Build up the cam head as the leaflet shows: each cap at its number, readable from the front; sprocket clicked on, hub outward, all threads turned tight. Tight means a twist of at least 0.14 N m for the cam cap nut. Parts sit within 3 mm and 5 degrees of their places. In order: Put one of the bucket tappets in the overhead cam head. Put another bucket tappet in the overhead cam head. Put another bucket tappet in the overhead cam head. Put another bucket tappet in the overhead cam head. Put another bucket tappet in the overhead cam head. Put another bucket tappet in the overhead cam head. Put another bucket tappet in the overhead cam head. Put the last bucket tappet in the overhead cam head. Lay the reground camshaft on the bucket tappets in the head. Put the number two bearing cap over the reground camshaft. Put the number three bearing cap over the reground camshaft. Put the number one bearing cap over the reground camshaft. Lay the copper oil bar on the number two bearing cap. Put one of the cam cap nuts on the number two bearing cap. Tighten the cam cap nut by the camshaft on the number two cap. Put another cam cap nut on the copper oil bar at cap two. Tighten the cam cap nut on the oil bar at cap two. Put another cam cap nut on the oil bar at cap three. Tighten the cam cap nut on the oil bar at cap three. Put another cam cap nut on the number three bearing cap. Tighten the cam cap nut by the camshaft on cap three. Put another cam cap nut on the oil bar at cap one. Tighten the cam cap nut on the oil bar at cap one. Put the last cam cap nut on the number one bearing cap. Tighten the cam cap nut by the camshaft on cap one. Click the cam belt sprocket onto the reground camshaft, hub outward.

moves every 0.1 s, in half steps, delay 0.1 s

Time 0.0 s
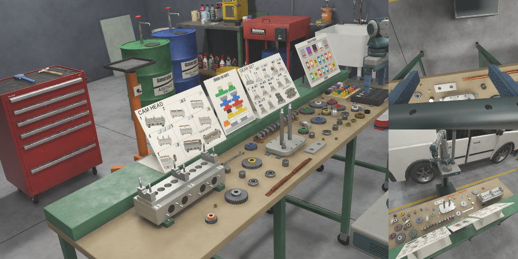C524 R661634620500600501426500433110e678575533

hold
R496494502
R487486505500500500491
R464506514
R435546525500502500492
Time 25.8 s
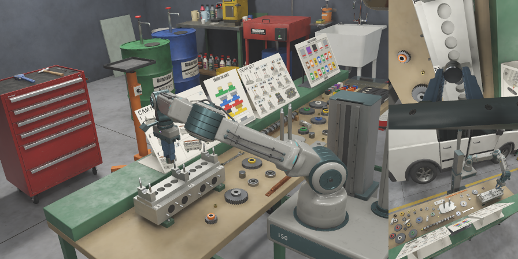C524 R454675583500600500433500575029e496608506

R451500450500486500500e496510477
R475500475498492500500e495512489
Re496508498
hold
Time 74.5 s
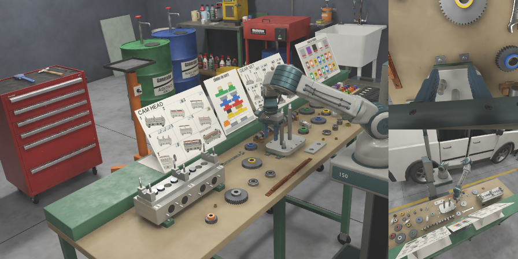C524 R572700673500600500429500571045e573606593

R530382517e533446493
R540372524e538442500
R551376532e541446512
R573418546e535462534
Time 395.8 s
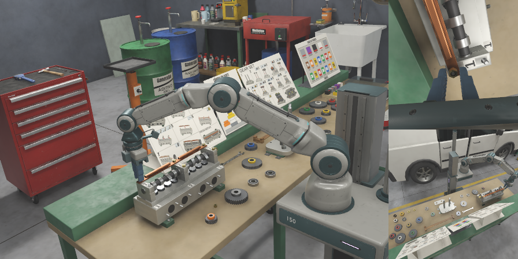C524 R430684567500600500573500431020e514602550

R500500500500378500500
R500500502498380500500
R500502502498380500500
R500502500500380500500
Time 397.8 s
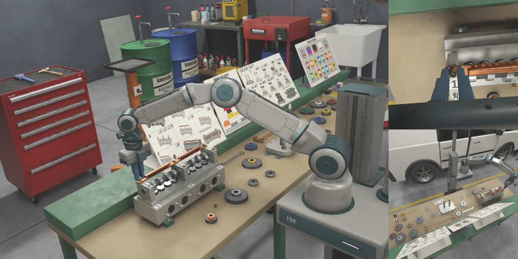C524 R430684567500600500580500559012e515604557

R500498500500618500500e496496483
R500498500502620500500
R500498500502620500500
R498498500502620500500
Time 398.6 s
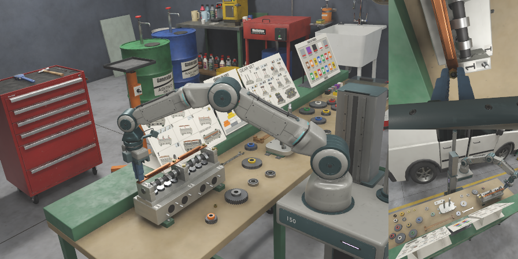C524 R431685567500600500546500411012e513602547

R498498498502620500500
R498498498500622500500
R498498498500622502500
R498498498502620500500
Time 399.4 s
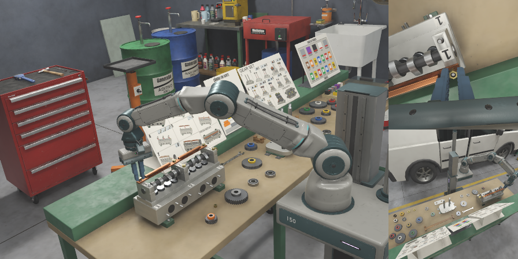C524 R431685567501600500405501470012e510603537

R498498498500620500500
R498498498502620500500
R498498498502620500500
R498498496502616500500
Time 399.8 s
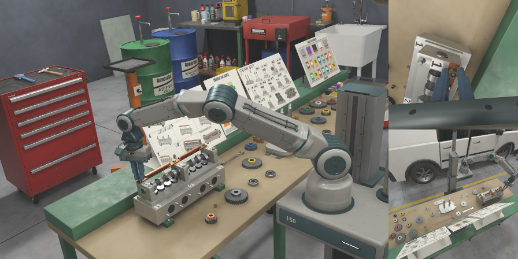C524 R431685567501600500416501554012e508605532

R498498496500596500500
R498498496500572502510
R498498496500540502508
R500498498500514500500
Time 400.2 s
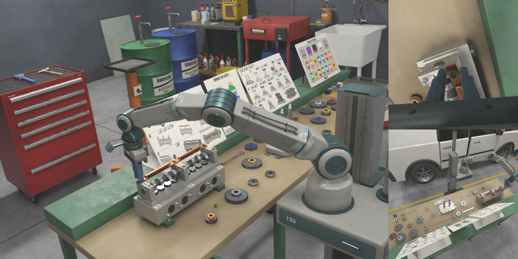C524 R430684566500600500455500589021e508606529

hold
R502502504500496500500
R502502502500476500500
R500500502500450500500
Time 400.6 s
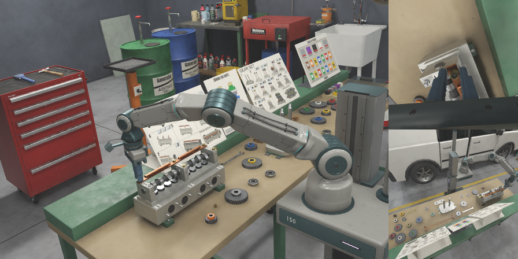C524 R430685567500600500450500587020e508606529

R500498500500416500500
R500498500500392500500
R502500500500382500500
R502502502500380500500
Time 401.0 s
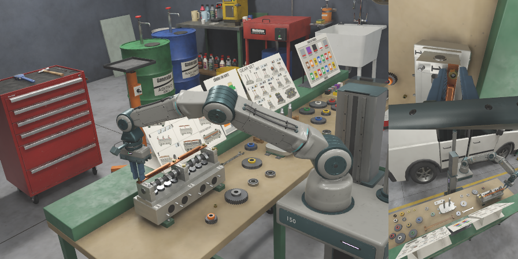C524 R430684567500600500406500534020e509604533

R500500500500378500500
R500498498498378500500
R500498498498380500500
R500500500500380500500
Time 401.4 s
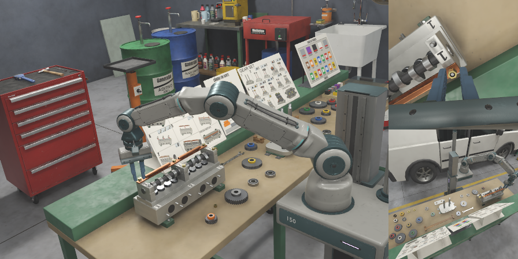C524 R430684567500600500414500450020e510603538

R500500500500380500500
R500500500500378500500
R500500502500378500500
R502500502500380500500
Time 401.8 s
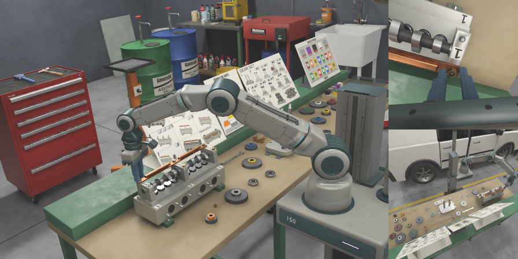C524 R430684567500600500483500401020e512602543

R502500500498380500500
R500500500498378500500
R500500502500378500500
R500500500500380500500
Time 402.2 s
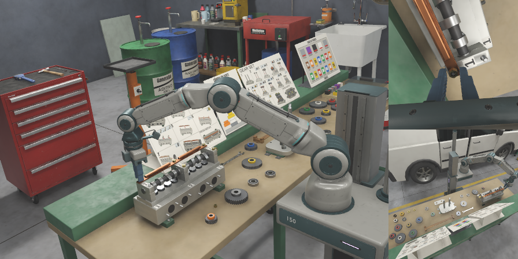C524 R430685567500600500565500424020e513602548

R500500498500380500500
R500500500500380500500e509504531
R500500502500380500500
R502500502498378500500
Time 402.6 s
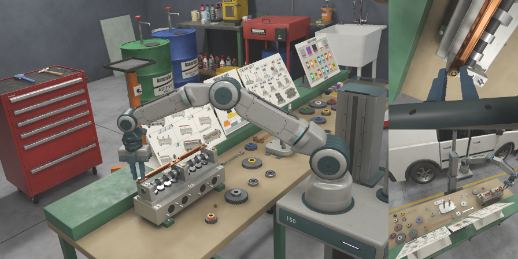C524 R430684567500600500600500500020e514603554

R502500500498378500500
R500500500500384500500
R500500500500404500500
R500500498500430500500
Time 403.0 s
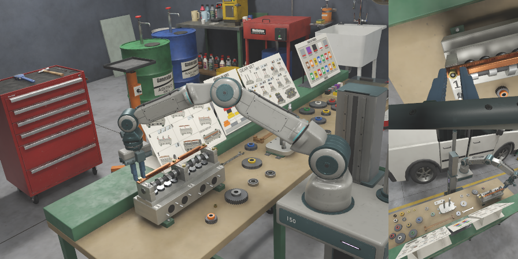C524 R430684567500600500569500573020e515604558

R500500500500462500500
R500500500500486500500
hold
hold
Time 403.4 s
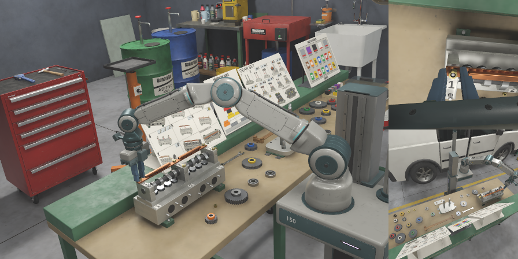C524 R430684567500600500555500583020e516605559

R500500500500500500480
hold
R502500500
hold
R502500500500504500500
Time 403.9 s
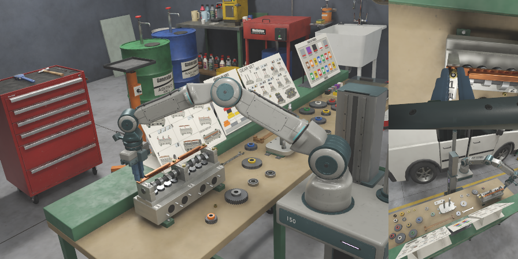C524 R430684567500600500555500583012e516605559

R502500500500524500500
R502500500500550500500
R500500500500584500500
R500500500500608500500
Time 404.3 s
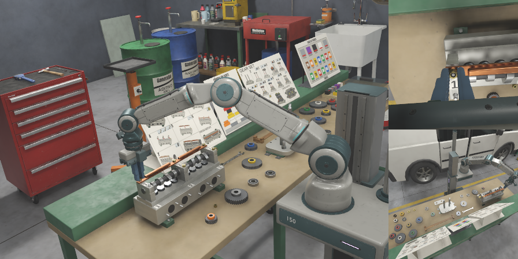C524 R430684567500600500580500560012e515604557

R500500500500618500500
R500500498502620500500
R500500498502622500500
R500500498502622500500
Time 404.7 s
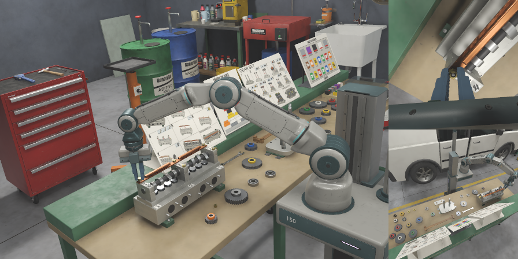C524 R431685567500600500598500478012e514602552

R498500498500620500500
R498500498500620500500
R498498498500620500500
R498498498500620500500
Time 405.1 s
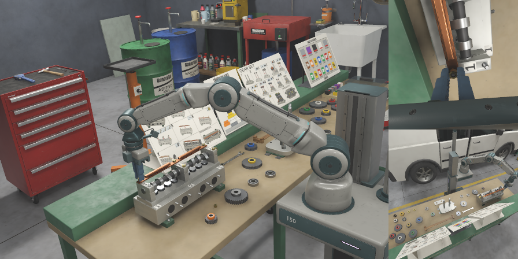C524 R431685567500600500546500411012e513602547

R498498498500622500500
R498498498502622500500
R498498498502620500500
R498498498500620500500
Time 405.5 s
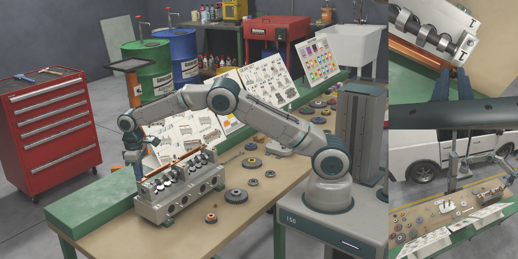C524 R431685567500600500462500408012e511602542

R498498498500620500500
R498498498500622500500
R498498498502622500500
R498498498502620500500
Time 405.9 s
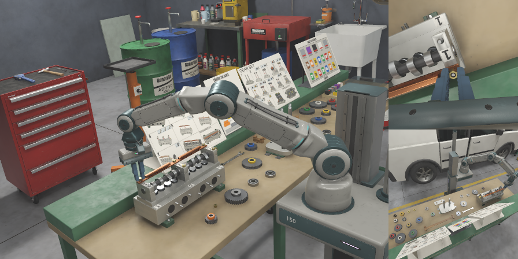C524 R431685567500600500404500470012e510603537

R498498498500620500500
R498498498500620500500
R498498498502622500500
R498498498502618500500
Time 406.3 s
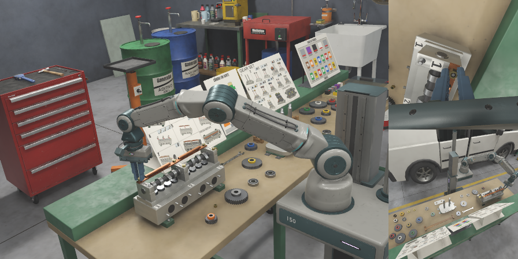C524 R431685567500600500416500554012e508605532

R498498496500596500500
R498498496500570500510
R498498496500538500508
hold
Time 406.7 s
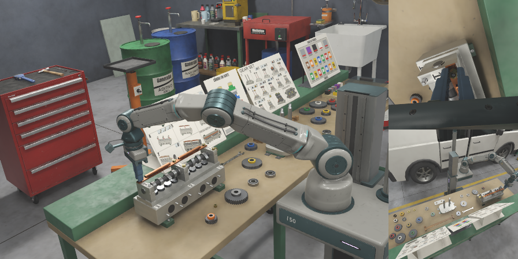C524 R430685567500600500455500589020e507607529

R502500502500502500500
R502502502500496500500
R502500502500476500500
R502500502500450500500
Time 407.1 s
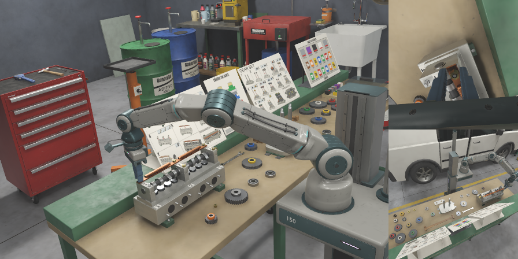C524 R430685567500600500450500587020e507606529

R500500504500418500500
R500500502500392500500
R500498500500382500500
R502498500498380500500
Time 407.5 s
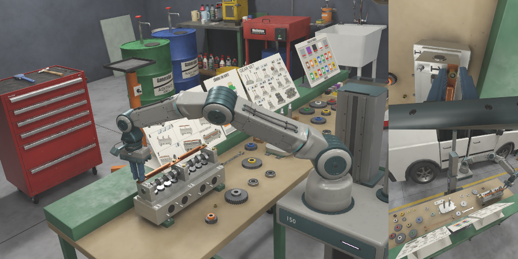C524 R430685567500600500406500534020e509605533

R500500500498378500500
R500500500498378500500
R500500498500378500500
R500500498500380502500
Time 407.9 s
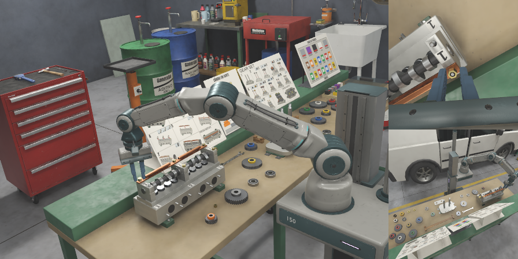C524 R430685567500600500414500449020e510603538

R500500500498380500500
R502500502498380500500
R500500500500378500500
R502500500500378500500
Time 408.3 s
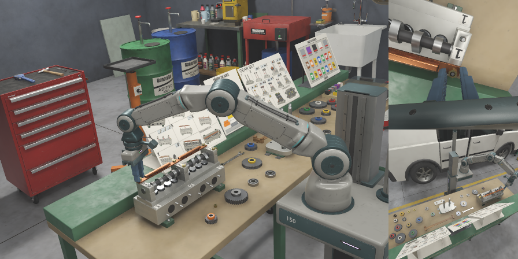C524 R430685567500600500483500401020e512602543

R500500500500380500500
R500500502500380500500e509500531
R500498500500380500500
R502498500498378500500
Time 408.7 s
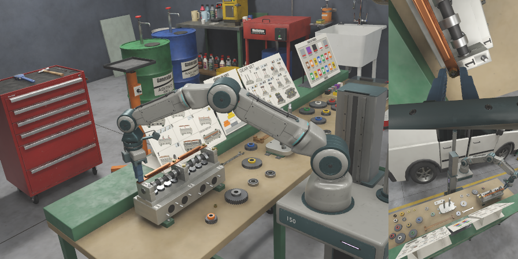C524 R430685567500600500565500424020e513602549

R500500500498378500500
R500502502500380500500
R500502500500380500500
R502500500498380500500
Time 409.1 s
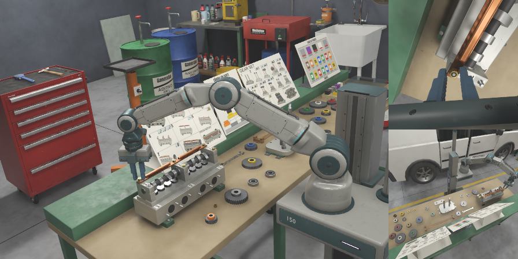C524 R430685567500600500600500500020e514603554

R502500500498378500500
R500500502500382500500
R500500500500404500500
R500500498500430500500
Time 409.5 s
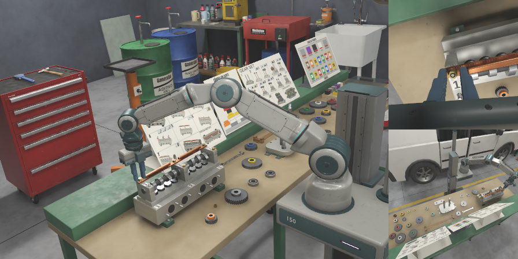C524 R430685567500600500569500573020e515604558

R500500500500462500500
R500500500
hold
hold
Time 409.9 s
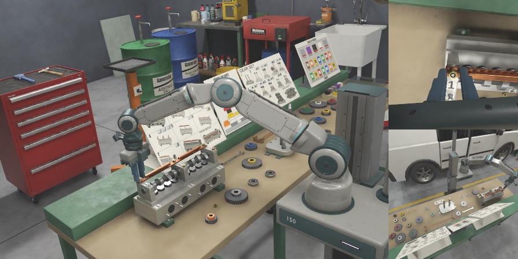C524 R430685567500600500555500583020e515605559

R500500500500500500480
hold
hold
hold
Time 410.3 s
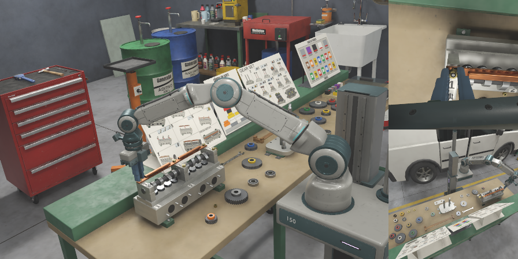C524 R430685567500600500555500583012e515605559

R502500500500514500500
R502500500500536500500
R500500500500566500500
R502500500500596500500
